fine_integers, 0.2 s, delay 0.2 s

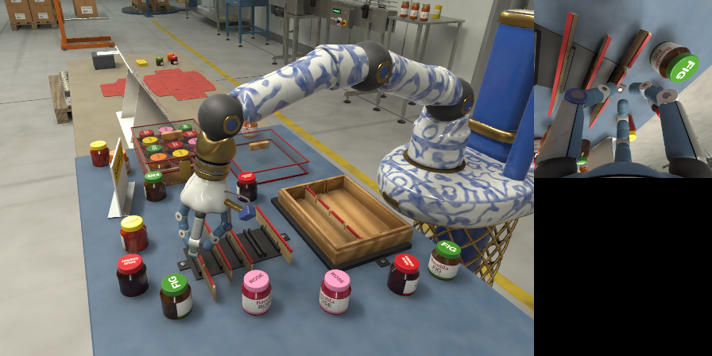R 749 91 69, 22 -1 -97, 97 0 22, 21, tips 0 -19 147, 16 10 146, -16 9 146. Base. Camera 890 666 545, -38 -78 -49, -90 43 2
74880,9074,6888,21033,20959,2297,2138,0,-1882,14656,1596,950,14647,-1619,931,14640,0,0,0

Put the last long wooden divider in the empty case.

74865,9074,4685,21028,20956,2304,2133,0,-1870,14652,1629,959,14659,-1581,913,14575,-8,-6,0
